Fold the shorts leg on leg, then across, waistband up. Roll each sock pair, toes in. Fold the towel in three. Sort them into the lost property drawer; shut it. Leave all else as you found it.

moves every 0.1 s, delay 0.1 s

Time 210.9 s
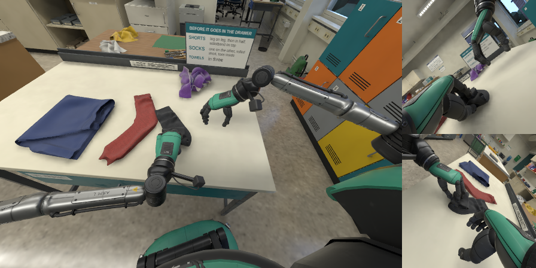C553 R520595336500600500401500516054t515512625i521581625m504581625r487582622l473583610e612549286 L486607320501577564499564423006t516466625i522445627m504445627r488449622l472446609e404568247 E483541

Lt500494498i499506498m500504498l500504500
L500503501t501480494i498513496m501507496
Lt503466486i497519492m501510494
Lt505458478i497525488m502513492
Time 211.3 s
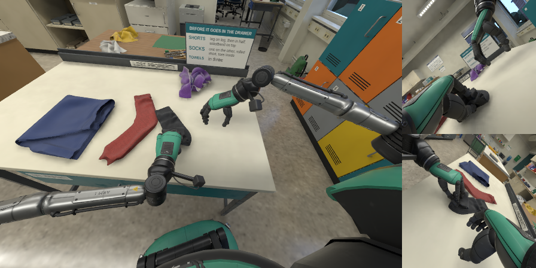C553 R520595336500600500401500516054t515512625i521581625m504581625r487582622l473583610e612549286 L486607321501576564499564424004t515465625i522447627m503446627r487452622l472451609e404568247 E483541

hold
hold
Lt504460479m498513493
hold
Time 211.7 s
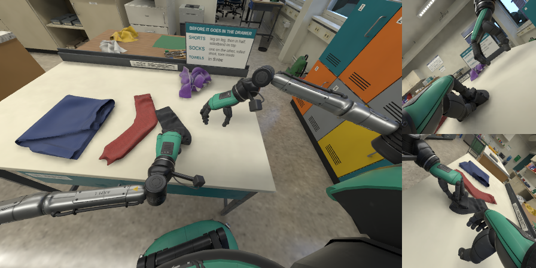C553 R520595336500600500401500516054t515512625i521581625m504581625r487582622l473583610e612549286 L486607321501576564498564424002t516464625i522447627m508447626r487451622l472451609e404568247 E483541

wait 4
L500499500498499500500
L501497499496498500500
L503494498494497500500
L504492497492497500500
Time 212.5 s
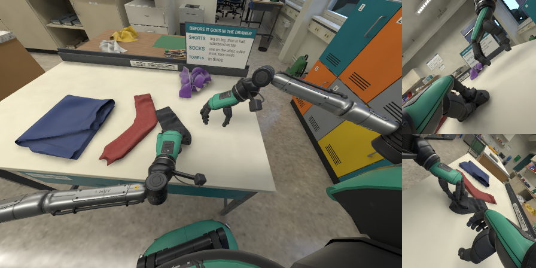C553 R520595336500600500401500516054t515512625i521581625m504581625r487582622l473583610e612549286 L486606320500579562500562421002t516464625i522447627m508447626r487451622l472451609e404568247 E483541

L505490496490496500500
L505490495489495500500
L506491493489496500500e509496511
L506493492489496500500e508496510
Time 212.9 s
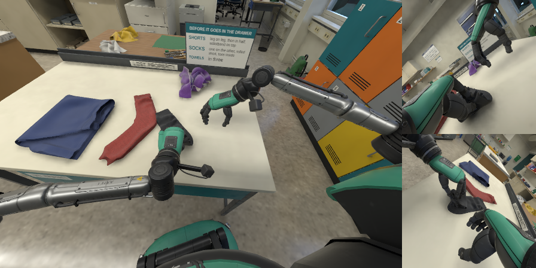C553 R520595336500600500401500516054t515512625i521581625m504581625r487582622l473583610e612549286 L488603318497588548506548413002t516464625i522447626m508447626r487452622l472451609e407567251 E483541

L507493492489497499500
L507494491489496499500
L507495490489496499500
L507496489490497499500
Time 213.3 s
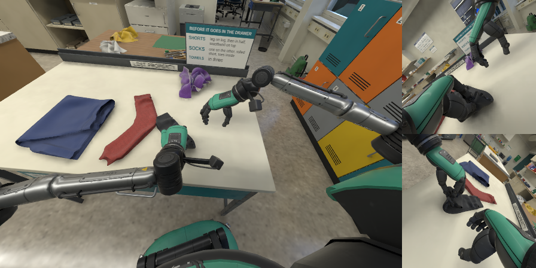C553 R520595336500600500401500516054t515512625i521581625m504581625r487582622l473583610e612549286 L491601314497594534511534407002t516464625i522447626m508447626r487452622l472451609e411567255 E483541

L506497489491497500500
L506497490492497500500
L505498492493498500500
L504499494495499500500
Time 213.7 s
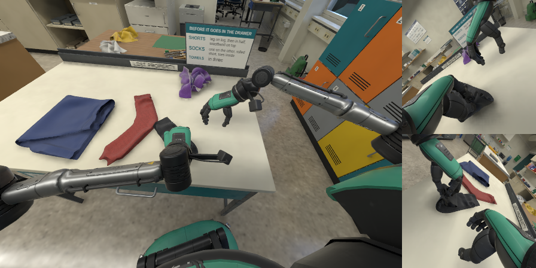C553 R520595336500600500401500516054t515512625i521581625m504581625r487582622l473583610e612549286 L493600309497597523515523404002t516464625i522448626m508447626r487452622l472451609e415568257 E483541

L502500497497499500500
hold
hold
L499498501499499499500
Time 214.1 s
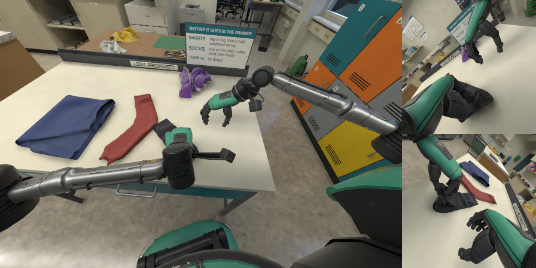C553 R520595336500600500401500516054t515512625i521581625m504581625r487582622l473583610e612549286 L494600308496598520516520403002t516464625i522448626m508447626r487452622l472451609e416569257 E483541

L499495502497498499500
L498493503494497499500
L498490505492496498500e504494506
L497489506491495498500
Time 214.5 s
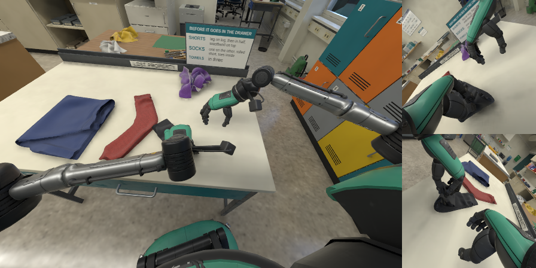C553 R520595336500600500401500516054t515512625i521581625m504581625r487582622l473583610e612549286 L493598309498599513520513403002t516464625i522448626m508447626r487452622l472451609e417568259 E483541

L496489507490494498500
L495491508489494498500
L494492509489494498500
L493494509490493497500
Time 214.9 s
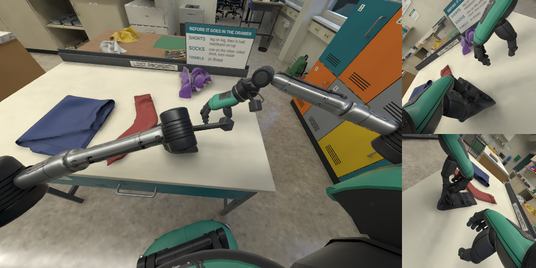C553 R520595336500600500401500516054t515512625i521581625m504581625r487582622l473583610e612549286 L491594312501600498528498404002t515464625i522448626m508447626r487452622l472451609e419566261 E483541

L493495509491492497500
L492496510491492497500
L491496511491492496500e500492505
L490497511491492496500e496485506
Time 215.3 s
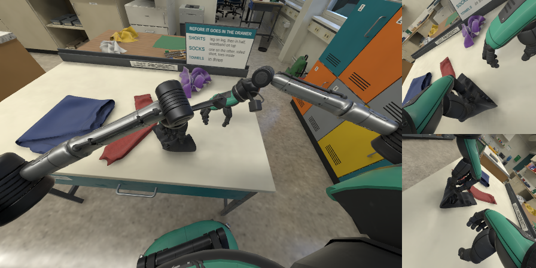C553 R520595336500600500401500516054t515512625i521581625m504581625r487582622l473583610e612549286 L488592315507599485538483409002t515464625i522448626m508447626r487452622l472451609e421565263 E483541

L490498511491492496500e495483507
L490499511491492496500e496483506
L489500511491492496500e496485505
L489500512492492496500e496486503
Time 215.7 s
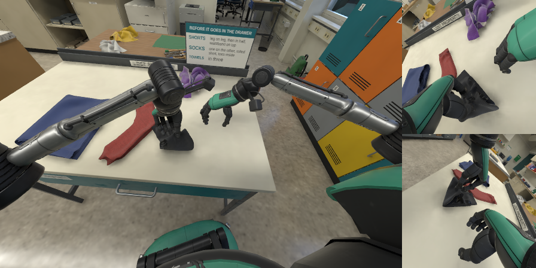C553 R520595336500600500401500516054t515512625i521581625m504581625r487582622l473583610e612549286 L484592319516595474547470417002t514465625i522449626m508447626r487452622l472451609e419558265 E483541

L489502512492492495500e498492501
L488504512493492495500e499498500
L488506512492492495500
L489508511492492495500t506459479
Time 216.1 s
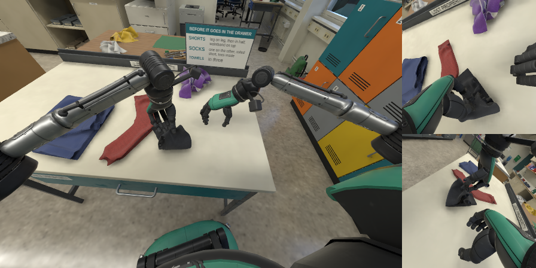C553 R520595336500600500401500516054t515512625i521581625m504581625r487582622l473583610e612549286 L480593324526590466553457427002t514465625i522449626m508447626r487452622l472451609e419557265 E483541

L490507511493492495500
L490508510494492495500t506458478
L490508509495493495500
L491509509495493496500
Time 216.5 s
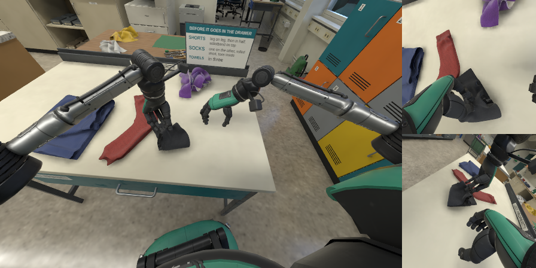C553 R520595336500600500401500516054t515512625i521581625m504581625r487582622l473583610e612549286 L476597328537584461557447437002t514465625i521449626m508447626r487452622l472451609e420558265 E483541

L492510509496493496500
L493511507496494497500
L494510506497495497500
L496507504498496498500
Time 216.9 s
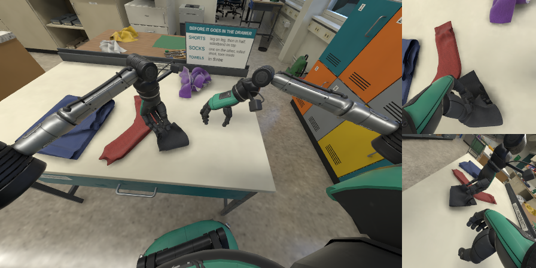C553 R520595336500600500401500516054t515512625i521581625m504581625r487582622l473583610e612549286 L473600331543581460559441445001t513465625i521450626m508447626r487452622l472451609e420559265 E483541

L497505503499497498500
L498503501499498499500
L499501500
hold
